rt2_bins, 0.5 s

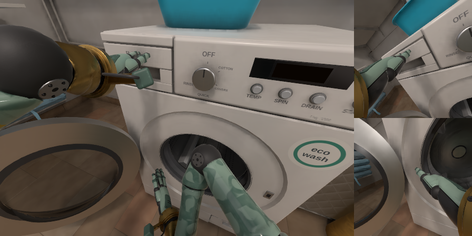R 382 -17 386, 61 63 -48, 77 -62 16, 24, tips 47 87 62, 23 118 84, 3 129 86. L 427 -62 749, 35 -41 -84, -87 18 -46, 23, tips 47 -87 62, 22 -120 81, 3 -126 89. Head -22 37. Camera 131 -30 883, 74 -30 -60, -37 -93 0

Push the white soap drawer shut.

0 128 128 128 128 128 128 180 128 128 128 128 128 128 128 128 128 97 158 129 128 128 128 178 128 128 128 129 129 128 126 130 131 128 128
